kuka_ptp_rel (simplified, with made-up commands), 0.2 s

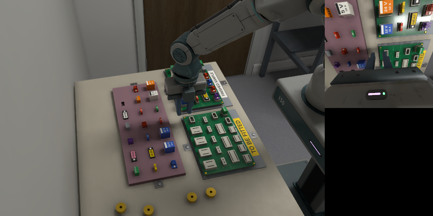R joints -30 40 -50 116 44 46 43, 503 -69 48, 0 1 -100, -100 0 0, 22. Torso joints 546. Base. Camera 711 566 730, -15 -69 -71, -98 22 0

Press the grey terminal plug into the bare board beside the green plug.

PTP_REL {A1 2.58, A2 4.58, A3 1.07, A4 -9.25, A5 -0.27, A6 4.66, A7 3.24}
